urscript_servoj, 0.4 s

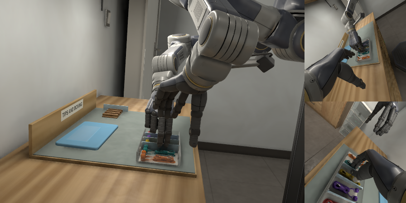R joints -4 81 -100 75 97 -38 -21, 394 216 45, 1 9 -100, -6 99 9, 9, tips 15 35 124, 24 58 126, 6 58 126, -10 40 65, -22 40 57. L joints 15 108 112 91 -96 -115 -164, 349 394 145, 8 -18 -98, -40 89 -20, 96, tips 15 12 123, 21 -106 124, 4 -106 125, -13 -107 122, -28 -104 102. Torso joints 502. Base. Camera 359 977 313, 9 -97 -21, -99 -11 8
servoj([-0.0683, 1.4198, -1.7401, 1.3031, 1.6998, -0.6577, -0.3746]) # right
rq_move(232) # right
set_thumb([0.015, 0.035, 0.124]) # right
set_index([0.024, 0.058, 0.126]) # right
set_middle([0.006, 0.058, 0.126]) # right
set_ring([-0.010, 0.040, 0.065]) # right
set_little([-0.022, 0.040, 0.057]) # right
servoj([0.2677, 1.8848, 1.9623, 1.5815, -1.6787, -2.0158, -2.8642]) # left
rq_move(0) # left
set_thumb([0.015, 0.012, 0.123]) # left
set_index([0.021, -0.106, 0.124]) # left
set_middle([0.004, -0.106, 0.125]) # left
set_ring([-0.013, -0.107, 0.122]) # left
set_little([-0.028, -0.104, 0.102]) # left
set_torso([0.502])
set_base([0.000, 0.000, 0.0000])

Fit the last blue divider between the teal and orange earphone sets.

servoj([-0.0646, 1.4671, -1.7359, 1.3226, 1.7301, -0.6724, -0.3580]) # right
set_thumb([0.014, 0.035, 0.125]) # right
set_middle([0.006, 0.058, 0.125]) # right
set_little([-0.022, 0.040, 0.058]) # right
servoj([0.2678, 1.8838, 1.9630, 1.5816, -1.6781, -2.0150, -2.8647]) # left
set_base([0.000, 0.000, -0.0003])
